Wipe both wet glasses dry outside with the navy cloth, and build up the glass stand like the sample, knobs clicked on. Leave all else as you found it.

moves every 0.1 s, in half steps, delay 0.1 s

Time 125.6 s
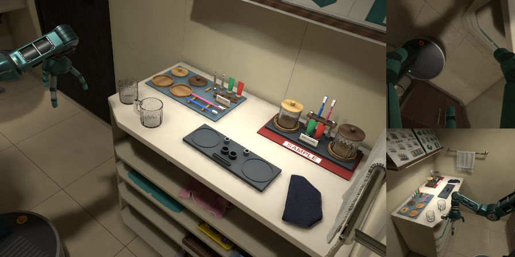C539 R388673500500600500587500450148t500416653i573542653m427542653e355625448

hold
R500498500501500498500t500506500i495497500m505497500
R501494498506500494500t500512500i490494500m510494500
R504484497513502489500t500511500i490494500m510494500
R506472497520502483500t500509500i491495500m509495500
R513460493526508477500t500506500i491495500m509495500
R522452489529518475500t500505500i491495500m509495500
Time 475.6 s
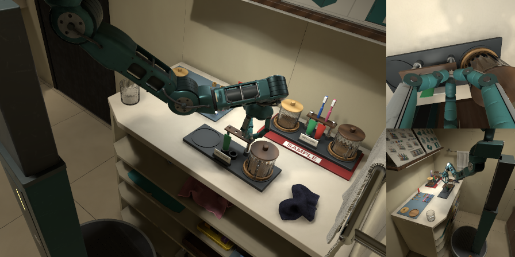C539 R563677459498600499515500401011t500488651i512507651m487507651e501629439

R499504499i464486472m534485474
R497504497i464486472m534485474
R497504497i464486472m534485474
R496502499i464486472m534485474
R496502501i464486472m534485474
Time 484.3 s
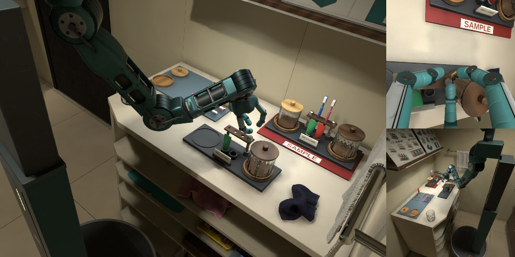C539 R563670464557582508545478413025t500479652i518510652m482510652e479648440

R492496520483466448500
R492496523475462457500
R493496527465458464500
R494496530461458471500
R494496533458458474500
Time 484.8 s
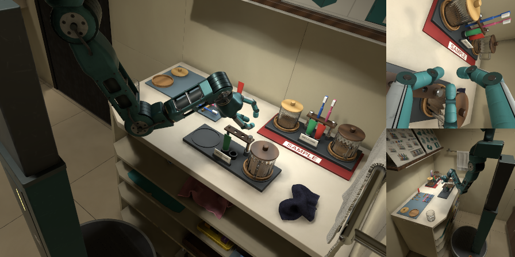C539 R562668471579559516556441442026t500479652i518510652m481511652e468654442

R492496531456458477500
R492496531453460480500
R494496530452460481500
R495498531452460481500
R494498533453462483500
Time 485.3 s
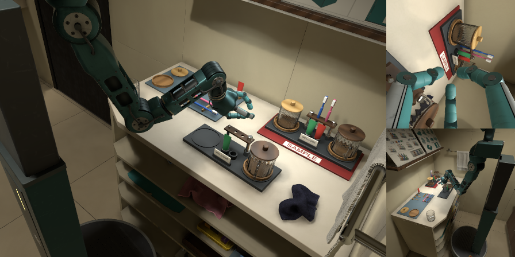C539 R560667478582552522556418488026t500479652i518510652m481511652e467654446

R494498533452462484500
R494498533450462483500
R492500531450462485500
R492502531450462485500
R495500531450460485500
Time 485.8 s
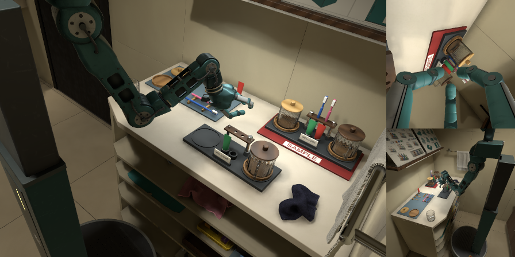C539 R558667487580552529535419548026t500479652i518510652m481511652e466654453

R495500531450460485500
R495500531450460488500
R494502533450460491500
R495502531450460494500
R494504530450458500500
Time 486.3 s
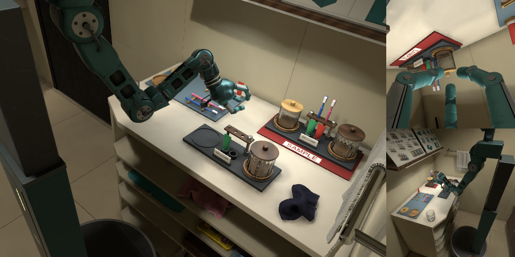C539 R557668496574559532503449586026t500479652i518510652m481511652e465653458

R495502531451458502500
R496502530452458507500
R495504528454456511500
R496504527455456515500
R498504526458456518500
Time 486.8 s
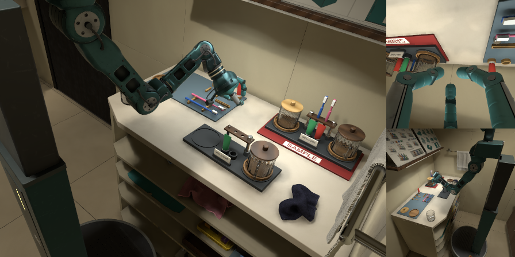C539 R555669503556577529469487594026t500479652i518510652m481511652e470648465

R498502526459456522500
R498504526459454525500
R498506526462454528500
R498506526465452528500
R499506527468450528500
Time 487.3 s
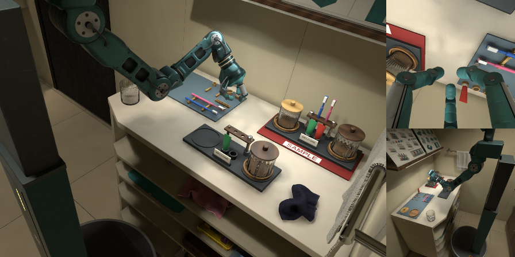C539 R554671510527595516434506575026t500479652i518510652m481511652e479639474

R498508526472448526500
R496510527475446523500
R496512527479442519500
R496514530486440514500
R496518530490438510500
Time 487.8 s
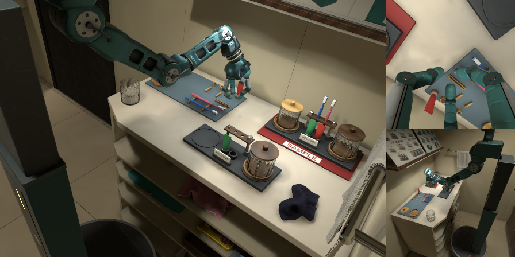C539 R552674516503600502405502532026t500479652i518510652m481511652e485630479

R494520530494436506500
R494524530497436503500
R494532530501436501500
R494538530503436500500
R493546524501444499500
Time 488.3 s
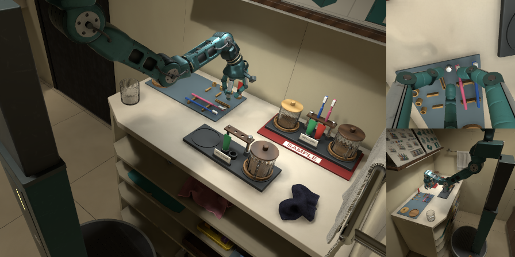C539 R551681524499600500403499475026t500479652i518510652m481511652e484632478

R495550520500456500500
R497542511500474500500
R500528506503488500500
R499518501
R500510500500498500500
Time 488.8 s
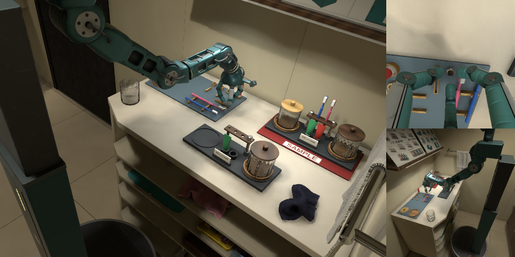C539 R550690527499600500411499454026t500479652i518510652m481511652e484633477

hold
hold
R500500500t500499500i501501500m499500500
R499506501501500499500t500493500i506504500m494503500
R499512501t500492500i507504500m493504500
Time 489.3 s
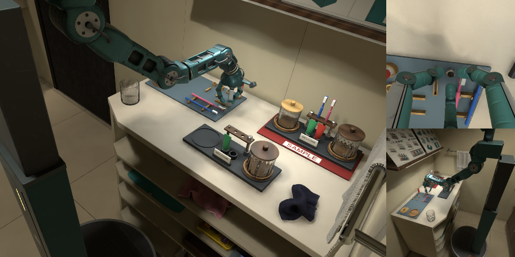C539 R550691527500600500412500453029t500477652i519511652m480511652e484633477

R500520500501500499500
R500526500
R500528500
R500522500
R500514500
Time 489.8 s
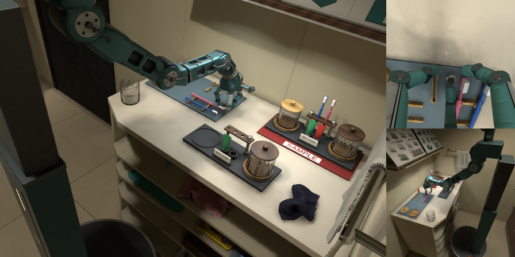C539 R550697527500600500412500453042t500471652i525514652m474515652e483633477

R500510500
hold
hold
hold
R503500497
R507500496
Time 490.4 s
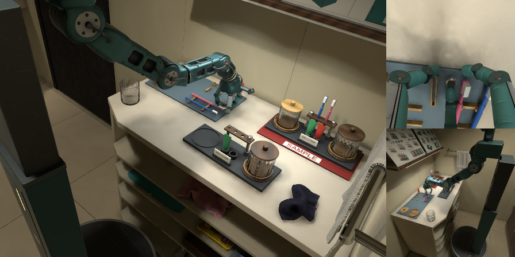C539 R550699527500600500412500453042t500471652i525514652m474515652e484633477

R510500496
R511500494
R510500493
R507500496
R504500499
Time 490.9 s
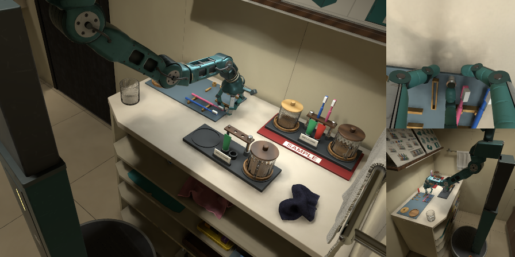C539 R552699526500600500412500453042t500471652i525514652m474515652e485631477

hold
R494500503
R489500506
R485500507
R486500506
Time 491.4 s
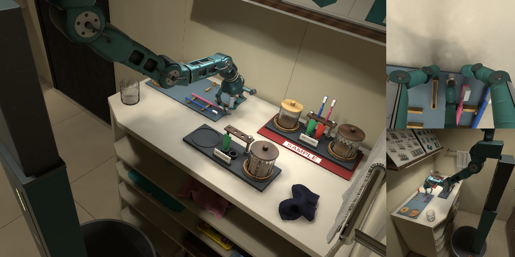C539 R551699527500600500412500453042t500471652i525514652m474515652e484632477

R493500504
hold
hold
hold
Rt500503500i498499500m502499500
Rt500505500i496498500m504498500
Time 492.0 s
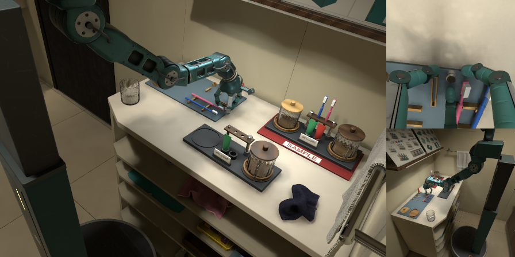C539 R550699527500600500412500453041t500471652i525514652m475515652e484633477

Rt500505500
Rt500505500i496498500m504498500
Rt500505500i496498500m504498500
Rt500505500i496498500m504498500
Rt500505500i496498500m504498500
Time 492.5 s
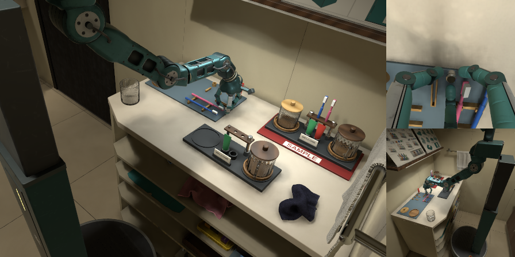C539 R550699527500600500412500453027t500479652i519511652m480511652e484633477

Rt500505500i496498500m504498500
Rt500505500i496498500m504498500
Rt500505500i496498500m504498500
Rt500505500i496498500m504498500
Rt500505500i496498500m504498500
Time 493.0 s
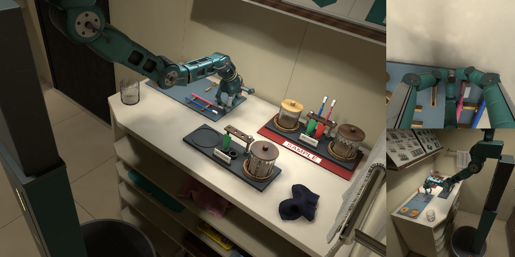C539 R550699527500600500412500453015t500486653i515508653m485509653e484633477

Rt500505498i494496497m506496497
Rt500515491i480488487m520489487
Rt500525483i469482475m531482475
Rt500527481i466481471m533481472
hold
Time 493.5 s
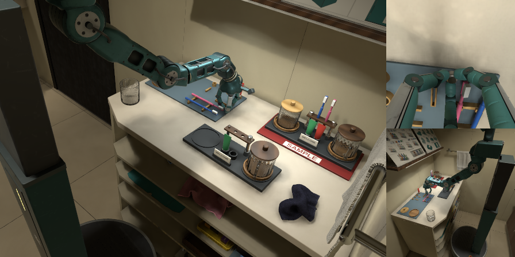C539 R550699527500600500412500453010t500489651i513507652m487508652e484633477

R500494500t500525483i467481472
R499486499
R499466496
R498442490500502500500
R498418470500508500500
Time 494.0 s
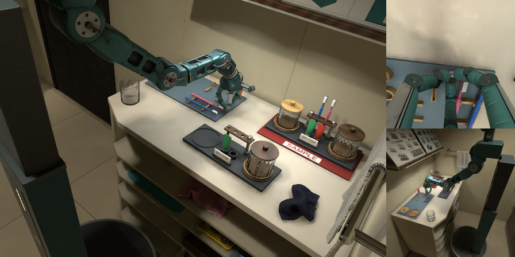C539 R550692527501600500411501454010t500490651i513507652m487507651e483634476

R495406445501514501500
R494414417501520501500
R492430398499524501500
R492450384499528501500
R491466380499528501500
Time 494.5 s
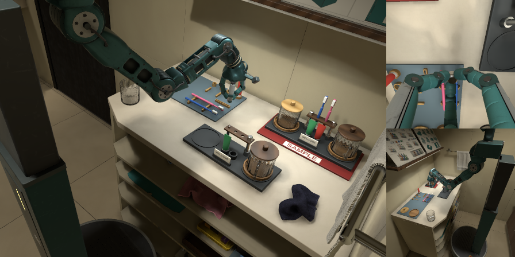C539 R548672505501600501405501470010t500490651i513507652m487507651e480642467

R490482377499530501500
R492494379499530501500
R492506393499526501500
R493514415499520501500
R496516446499514501500
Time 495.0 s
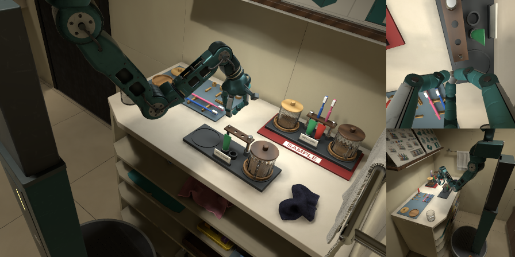C539 R546671477501600501400501493010t500490651i513507652m487507651e476649454

R499518472499508501500t500524484i466482471m533482473
R500514489i466482471m533482473
R500510497i466482471m533483473
Ri466482471m533483473
R500502500i466482471m533483473
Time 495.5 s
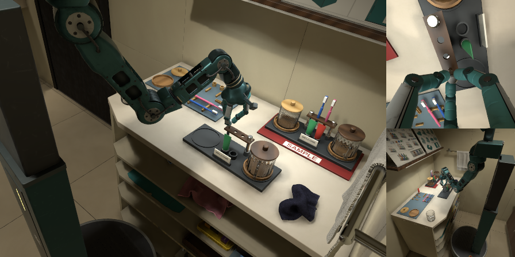C539 R546674473500600501400500497010t500490651i513507652m487508651e474650452

Ri466482471m533483473
Ri466482471m534483473
Ri466482471m534483473
R503502503501500501500i466482471m534483473
R506504503501500504500i466482471m534483473
R506506500i466482471m534483473
R503508500501500501500i465482471m534483473
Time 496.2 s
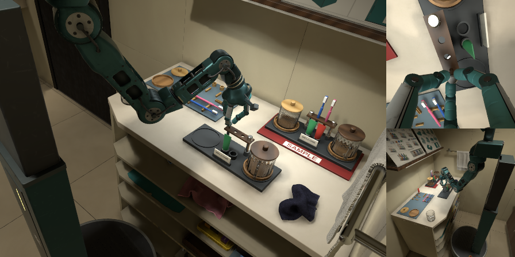C539 R546675474498600501400498497010t500490651i513507652m487508651e476649452

R501510501i465482471m534483473
R499510501t500523485i465482471m534483473
R499510501i465482471m534483473
R500512500i465482471m534483473
R500516500i466482471m534484473
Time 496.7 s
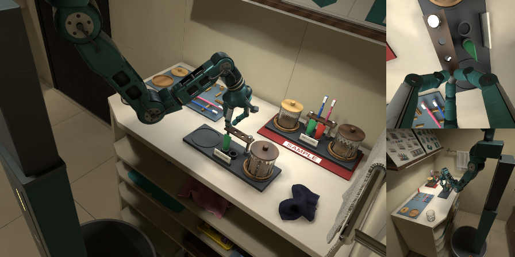C539 R547677474499600502400499497010t500490651i513507651m487507651e475649452

R500500500i466483472m534484473
Ri466483472m534484473
Ri466483472m534484473
Ri466483473m534484473
Ri466483473m534484473
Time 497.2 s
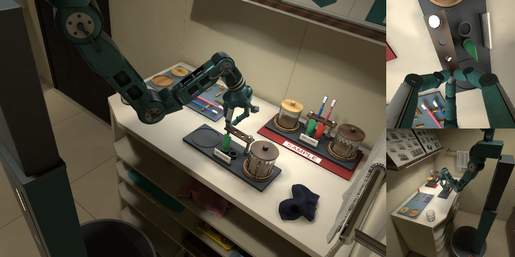C539 R547677474498600502400498497010t500490651i513507651m487507651e475649452

Ri466483473m534484473
Ri466483472m534484473
Ri466483472m534484473
R500502500i466483472m534484473
R500504500i466483472m534484473
R500506500i466483472m534484473
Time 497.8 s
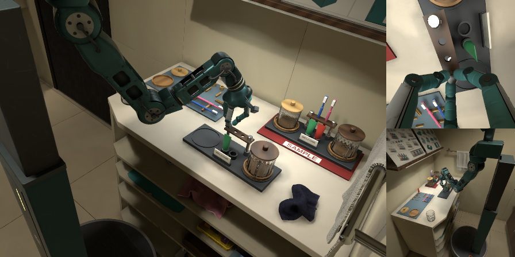C539 R547677474498600502400498497010t500490651i513507651m487508651e475649452

Ri466483472m535484473
R500508500i466484472m534484473
Ri466484472m534484473
R500504500i466484472m534484473
R497502500i466484472m534485473
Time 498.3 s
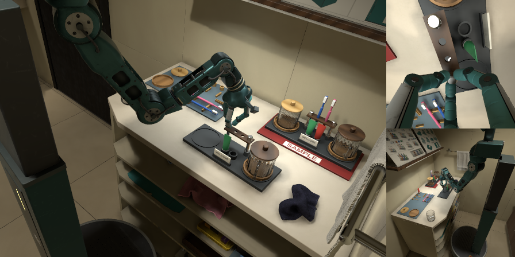C539 R547677474499600502400499497010t500490651i513507651m487508651e475649452

R499504501i466484472m534484473
R500502503i466484472m534484472
R503502503i466484472m534485473
Ri466484472m534485473
R501500499i466484472m535485473
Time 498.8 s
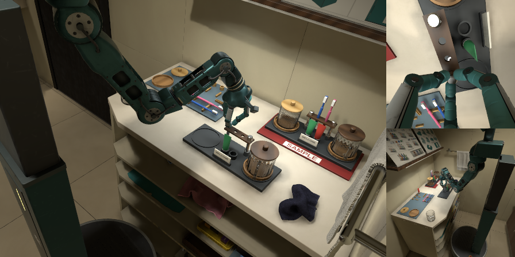C539 R547677474498600502400498497010t500490651i512507651m487507651e475649452

R501500496i466484472m535485472
R503502497i466484472m535485472
R501506499i466484472m534485473
Ri466484472m534485473
R499506501i466484472m534485473
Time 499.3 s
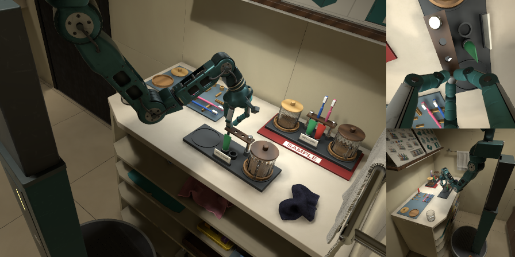C539 R547677473499600502400499497010t500490651i513507651m487507651e475649452

R499508501i466484472m535485473
R497506500i466484472m535485473
R497504497i465484473m535485473
R499504499i465484473m535485473
R497502500i465484473m535485473
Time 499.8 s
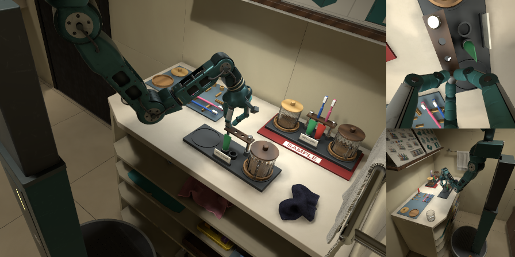C539 R547677473499600502400499497010t500490651i513507651m487508651e475650452

Rt500522486i465484472m535485473
R499502501i465484472m535485472
R499500504i465484472m535485472
Ri465484472m535485472
R500502503i465484472m535485472
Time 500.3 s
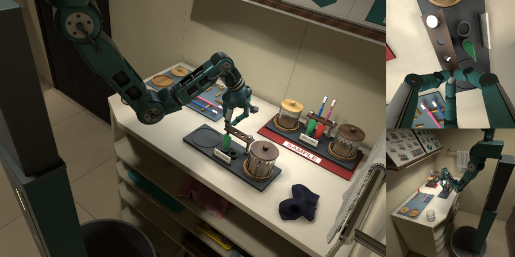C539 R546677474498600502400498497010t500490651i513507651m487507651e475650452

R500506500i465484472m535485472
Ri465484472m535485473
Ri465484472m535485473
R501506499i465484472m535485472
R501504501i465484472m535485473
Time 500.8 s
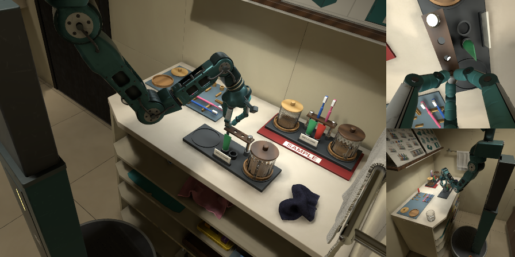C539 R546677474498600502400498497010t500490651i513507651m487507651e474650452

R500498503i465484472m535485473
R500500503i465484472m535485473
R500504500i465484472m535485472
R500506500i465484472m535485472
R500508500i465484472m535485472
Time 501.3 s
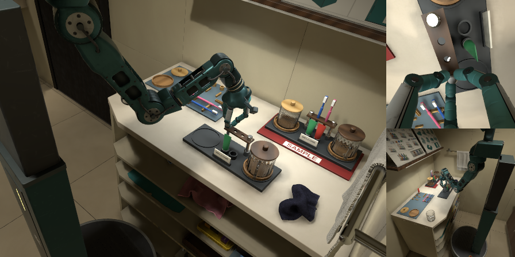C539 R546678474498600502400498497010t500490651i513507651m487508651e474650452

R500508500i465484472m535485472
R500508500i465484472m535485472
R499510499i465484472m535485472
Ri465484472m535485472
R500512500i465485472m535485472
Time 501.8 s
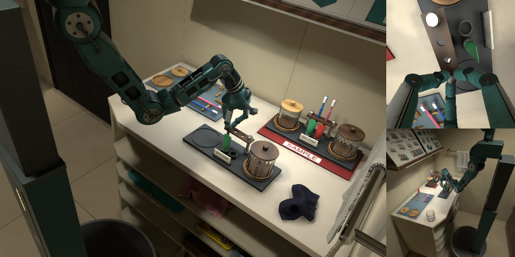C539 R546679474499600502400499497010t500490651i513507651m487508651e474650452

R500512500500500503500i465485472m536485472
R499510501i465485472m536485472
R499508501499500504500i465485472m536485472
R499508501497500503500i465485472m536485472
R500510500497500503500t500521487i465485473m536485472
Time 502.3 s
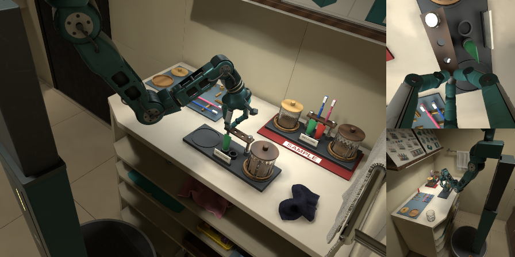C539 R546679474497600502400497497010t500490651i512507651m487508651e475650452

R501502501501500499500i465485473m536485472
Ri465485473m536485472
Ri465485472m536485472
Ri465485472m536485472
Ri465485473m536485472
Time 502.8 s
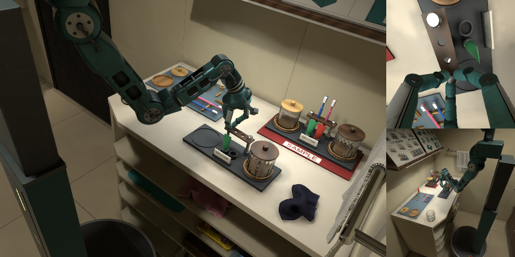C539 R547679474498600502400498497010t500490651i512507651m487508651e475650452

Ri465485473m536485472
R500506500i465485473m536485472
R500510500i465485473m536485472
R499514499i465485473m536485472
R497518500i465485473m536485472
R499522501i465485473m536485472
R499526501i465485473m536485472
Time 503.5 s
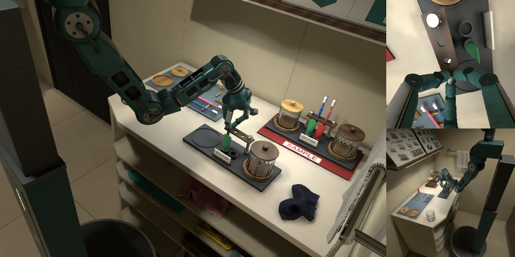C539 R547679474499600502400499497010t500490651i512507651m486508651e474650452

R499528499i465486473m536485472
R497532500499500504500t500524484i469482475m533481474
R497536500
R504502501500500500500
hold
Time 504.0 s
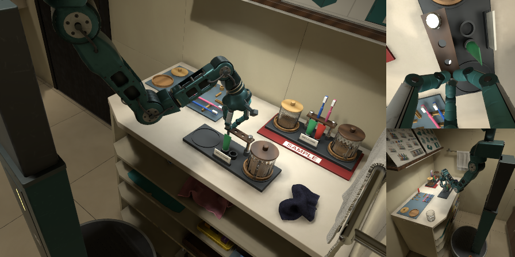C539 R547680474499600503400499497009t500491650i512507650m486508651e474650452

hold
hold
hold
hold
hold
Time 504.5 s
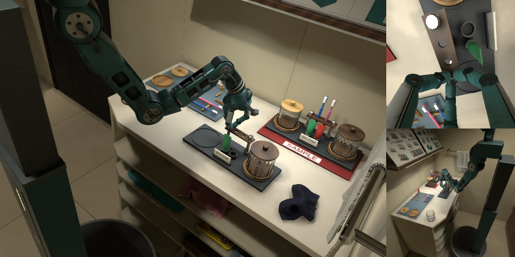C539 R547680474499600503400500497010t500491650i512507650m486508652e474650452

R501502501t500520487i472484479m530483478
Rt500509495i487493493m514492493
Rt500499500i500500501m500500501
R500498500t500499500i501500500m499500500
R500492500t500499500i501501500m499501500
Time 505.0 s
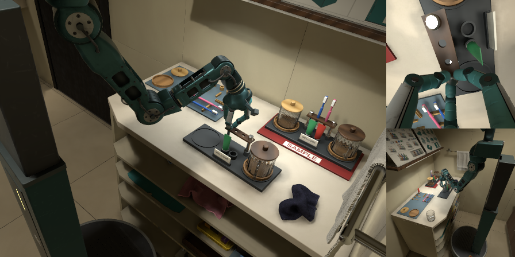C539 R547679474499600503400500497013t500489651i513508651m484509653e474650452

R501484501t500499499i501501499m499501499
R501478501t500495499i503502499m497502499
R500476500t500489501i506504500m494503500
R499486499i506503501m496502500
Rt500493502i503502502
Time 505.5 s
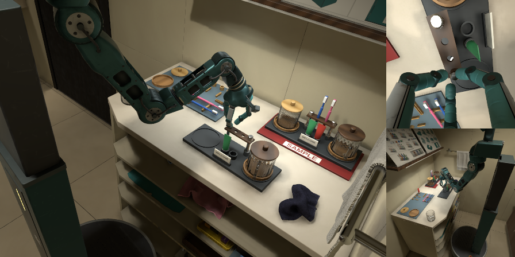C539 R548675474500600503400500497025t500481651i518511651m480512652e476649452

R500500500
Ri500500501
hold
R500498500
Re506508503
Re510516504
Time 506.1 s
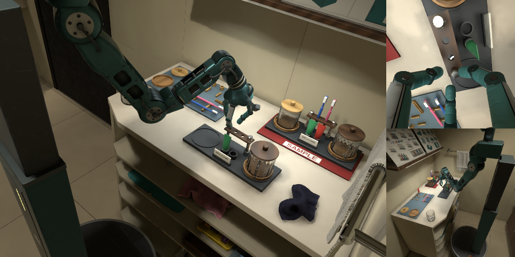C539 R548675474499600503400499497031t500477652i520512653m479512652e476649452

Re514522505
Re516524507
Re519526507
Re519526507
Re520526508
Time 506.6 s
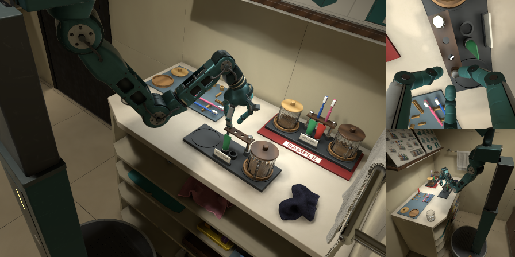C539 R548675474499600503400500497031t500477652i520512653m479512652e480656454

Re519524507
Re516520507
R500500500e511514505
R499502501e509510503
hold
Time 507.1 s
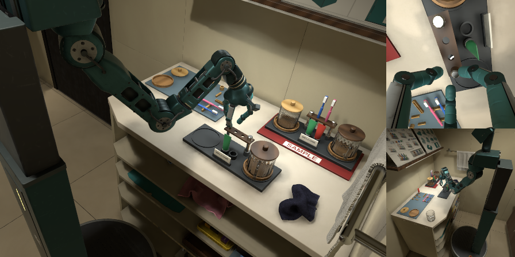C539 R548675474500600503400500497031t500477652i520512653m479512652e484661455

hold
hold
hold
R502500507500502500500t500499501i501500500
R503496517500506500500
